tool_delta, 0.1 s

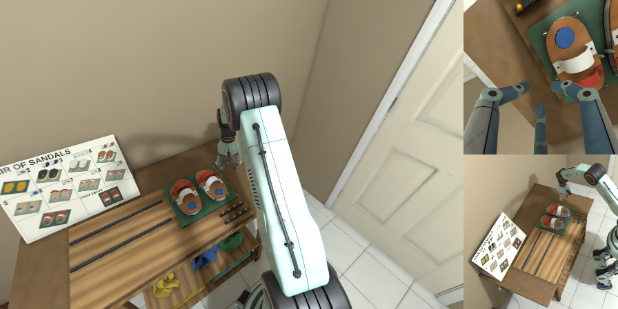R -15 613 638, 1 100 0, -90 1 44, 41, tips 0 -28 147, 25 14 146, -25 14 147. Base. Camera 737, 0 65 76, 100 0 0

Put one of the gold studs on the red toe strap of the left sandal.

R501500500500500500499t500500500i500500500m501500500 B494483500
